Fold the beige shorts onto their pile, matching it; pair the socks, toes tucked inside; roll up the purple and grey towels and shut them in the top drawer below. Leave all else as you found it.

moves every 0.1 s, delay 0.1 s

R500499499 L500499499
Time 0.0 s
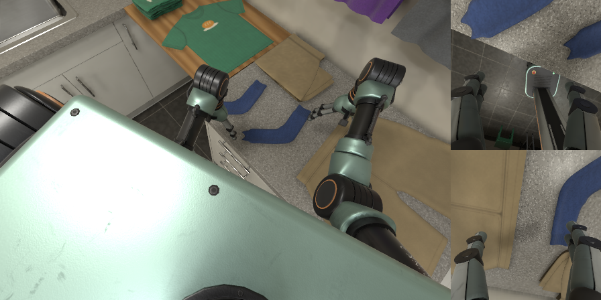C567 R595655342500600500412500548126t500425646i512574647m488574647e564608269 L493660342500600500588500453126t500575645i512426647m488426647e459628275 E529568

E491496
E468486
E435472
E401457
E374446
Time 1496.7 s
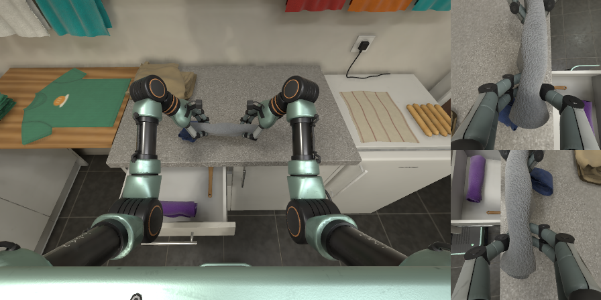C555 R519636370447583517499479598018t500475645i512510647m488510645e551617285 L483636370553583518501520402013t500521646i512490648m488490646e451616285 E500556

B469565500
B470563500
B471561499
B473558499
B476552500
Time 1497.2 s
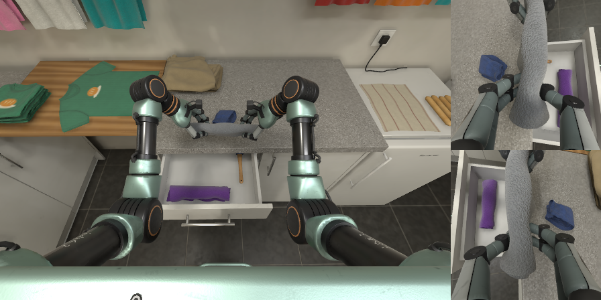C555 R520636370447583517499479598018t500475645i512510647m488510645e553617286 L484636370553583518501520402013t500521646i512490648m488490646e453616286 E500556

B478546500
B481539500
B485532500
B489524500
B493515500
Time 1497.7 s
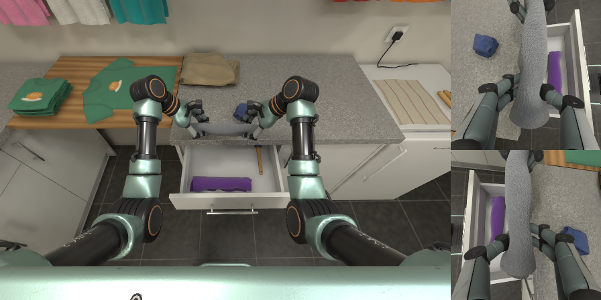C555 R520636370447583517499479598018t500475645i512510647m488510645e553617286 L484635370553583518501521402013t500521646i512490648m488490646e453616286 E500556

hold
hold
hold
R501499499 B500501500
hold
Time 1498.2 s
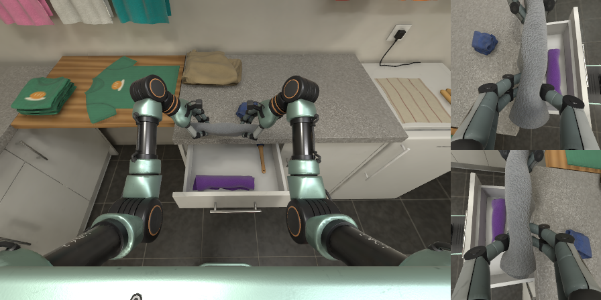C555 R519636370447583517499480598018t500475645i512510647m488510645e551616285 L483636370553583518501520402013t500521646i512490648m488490646e451616285 E500556

hold
L498499498
hold
hold
R502499499
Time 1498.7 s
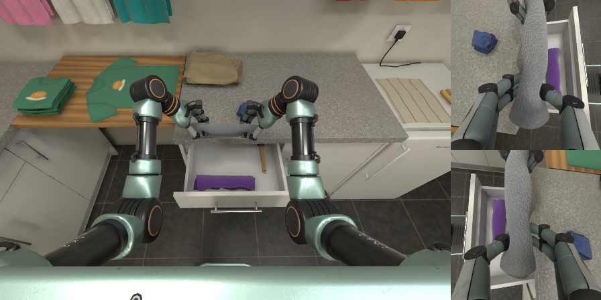C555 R519636370447583517499479598018t500475645i512510647m488510645e552617286 L483636370553583518501520402013t500521646i512490648m488490646e452616285 E500556

hold
hold
hold
R500504497 L499504497500500500500
R501510496 L500510495
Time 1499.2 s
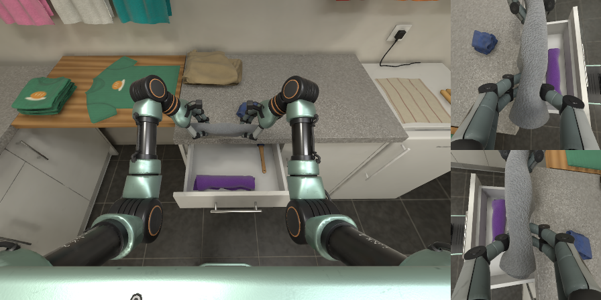C555 R519636370447583517499479598018t500475645i512510647m488510645e552617285 L483636370553583518501520402013t500521646i512490648m488490646e452617285 E500556

R501516494499500500500 L500516493499500501500
R501519493 L500519493
R500521493499500499500 L499521492499500501500
R500522493499500499500 L499522492
R500522494 L499522493499499501500
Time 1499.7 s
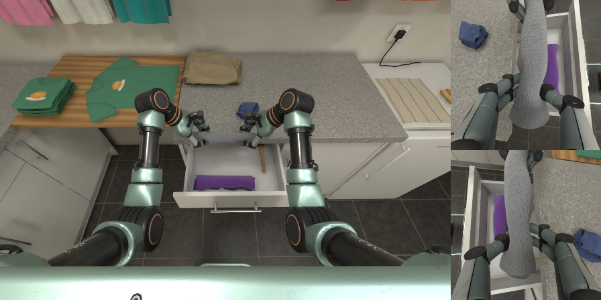C555 R519647367448584515499481598018t500475645i512510647m488510645e552619281 L483647366552584516501519402013t500521646i512490648m488490646e453620280 E500556

R501522494499500500500 L499522494
R501522495498500499500 L500522494499500501500
R501522495 L500522495499500501500
R500522495499500499500 L500522495499500501500
R500523494499500499500 L499523495499500501500
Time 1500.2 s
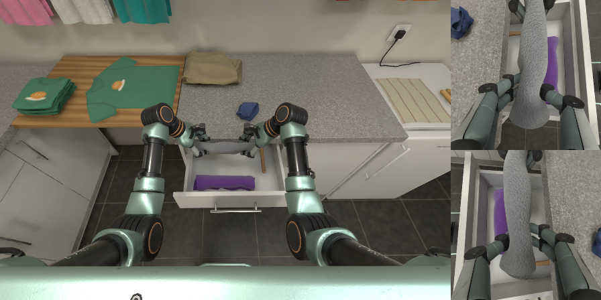C555 R519659364449585513499484599018t500475645i512510647m488510645e552621278 L483659364550585515501516401013t500521646i512490648m488490646e453621276 E500556

R500522495499500499500 L499522495499500501500
R500522495499500499500 L500522495499500502500
R501522496499500498500 L500523496
R501523497 L500522497499500501500
R500523498 L499523498500500501500
